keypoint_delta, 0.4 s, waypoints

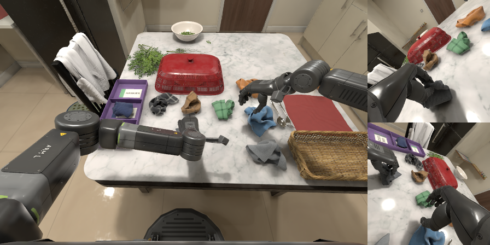R 252 464 424, -1 100 0, -64 -1 77, 44, tips 15 18 124, 21 76 125, 4 77 125, -12 77 122, -27 79 109. L 33 580 381, -1 97 26, 4 26 -96, 3, tips 16 -39 123, 23 -56 126, 4 -59 125, -13 -52 122, -27 -53 109. Base. Head 0 52. Camera 643, 0 80 60, 100 0 0

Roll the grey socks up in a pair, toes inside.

R500500500500500500500500500t500500500i500499500m500500500r500499500l500499500 L491503452509486546514482535t503472486i497519492m501510496r500501500l500500500 B500500500 E499499
